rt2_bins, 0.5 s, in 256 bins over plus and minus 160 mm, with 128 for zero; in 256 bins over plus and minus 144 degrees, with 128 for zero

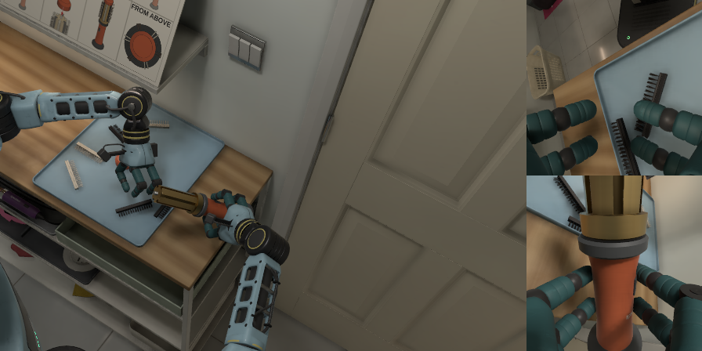R 567 78 115, 0 82 -58, 63 45 63, 34, tips 18 -25 130, 19 25 130, -19 24 130, -19 -24 131. L 435 215 75, -26 -55 -79, -11 83 -54, 28, tips 19 23 108, 19 -22 108, -19 -22 108, -19 22 109. Base. Camera 178 -460 1213, 40 42 -81, 84 -53 13

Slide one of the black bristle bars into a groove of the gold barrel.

0 128 128 128 128 128 128 211 128 128 128 128 128 128 128 128 128 128 128 128 119 135 107 142 121 123 186 128 128 128 128 128 128 128 128 128 128 128 128 128 128 128
